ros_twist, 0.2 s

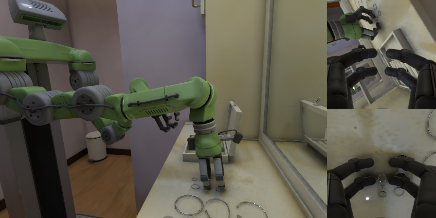R 757 -172 1, 17 0 -98, -2 -100 0, 22, tips 18 -19 131, 18 19 130, -18 19 130, -18 -18 130. L 612 -13 116, 71 -47 -53, -29 50 -82, 13, tips 18 14 131, 18 -15 131, -18 -14 131, -18 14 131. Camera 752 -654 311, -26 94 -20, 96 26 -5

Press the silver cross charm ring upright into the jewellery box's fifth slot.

right_twist: {linear: {x: 0.000, y: 0.000, z: 0.000}, angular: {x: 0.00, y: 0.00, z: 0.00}}
right_gripper: {position: 0.022}
right_thumb: {thumb_x: 0.000, thumb_y: 0.000, thumb_z: 0.000}
right_index: {index_x: 0.000, index_y: 0.000, index_z: 0.000}
right_middle: {middle_x: 0.000, middle_y: 0.000, middle_z: 0.000}
right_ring: {ring_x: 0.000, ring_y: 0.000, ring_z: 0.000}
left_twist: {linear: {x: 0.000, y: 0.000, z: 0.000}, angular: {x: 0.00, y: 0.00, z: 0.00}}
left_gripper: {position: 0.013}
left_thumb: {thumb_x: 0.000, thumb_y: 0.000, thumb_z: 0.000}
left_index: {index_x: 0.000, index_y: 0.000, index_z: 0.000}
left_middle: {middle_x: 0.000, middle_y: 0.000, middle_z: 0.000}
left_ring: {ring_x: 0.000, ring_y: 0.000, ring_z: 0.000}
